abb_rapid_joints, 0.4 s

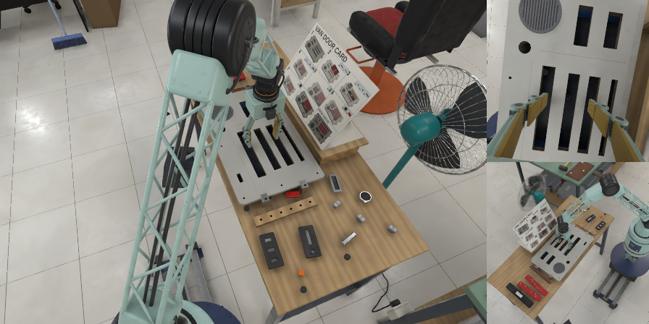R joints 43 38 101 0 41 -43, 602 -532 76, 0 0 -100, 0 -100 0, 107. Torso joints 30. Base. Camera -99 -177 1036, 53 -21 -82, -36 -93 0
MoveAbsJ [42.9,38.4,100.6,-0.2,41.2,-43.0], vmax, fine, tool0;
g_MoveTo 106.7;
Set_torso [29.8];
Set_base [0.0,0.0,0.0];

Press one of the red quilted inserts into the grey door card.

MoveAbsJ [39.6,38.8,96.1,-0.1,45.2,-48.7], vmax, fine, tool0;
g_MoveTo 64.7;
Set_base [-0.1,0.1,0.0];
